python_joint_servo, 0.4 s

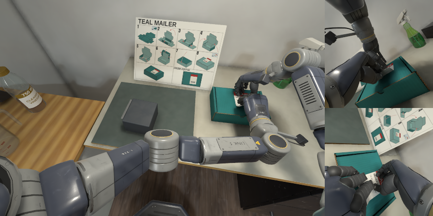R joints 42 66 -56 65 67 -81 -29, 604 -275 981, -10 -8 -99, 76 64 -13, 23, tips 15 28 124, 21 65 125, 4 66 125, -12 67 121, -27 69 109. L joints -46 61 -57 39 -34 -77 92, 542 -281 998, 68 -1 -73, -73 1 -68, 0, tips 14 -38 124, 21 -47 125, 4 -48 123, -12 -45 120, -27 -49 109. Torso joints 619. Base. Head 8 52. Camera 108 8 1474, 61 9 -79, 14 -99 0
right.servo_j([0.737, 1.149, -0.986, 1.135, 1.166, -1.408, -0.510])
right.gripper.move(0.023)
right.move_thumb(0.015, 0.028, 0.124)
right.move_index(0.021, 0.065, 0.125)
right.move_middle(0.004, 0.066, 0.125)
right.move_ring(-0.012, 0.067, 0.121)
right.move_little(-0.027, 0.069, 0.109)
left.servo_j([-0.809, 1.062, -0.990, 0.679, -0.588, -1.339, 1.611])
left.gripper.move(0.000)
left.move_thumb(0.014, -0.038, 0.124)
left.move_index(0.021, -0.047, 0.125)
left.move_middle(0.004, -0.048, 0.123)
left.move_ring(-0.012, -0.045, 0.120)
left.move_little(-0.027, -0.049, 0.109)
torso.move(0.619)
base.move(0.000, 0.000, 0.000)
head.move(0.139, 0.906)

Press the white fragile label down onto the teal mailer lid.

right.servo_j([0.737, 1.148, -0.987, 1.129, 1.166, -1.409, -0.515])
right.gripper.move(0.025)
right.move_thumb(0.015, 0.027, 0.124)
right.move_index(0.021, 0.068, 0.126)
left.servo_j([-0.815, 1.067, -0.988, 0.665, -0.586, -1.332, 1.612])
left.move_thumb(0.018, -0.064, 0.112)
left.move_index(0.018, -0.030, 0.116)
left.move_middle(0.005, -0.038, 0.117)
head.move(0.137, 0.906)
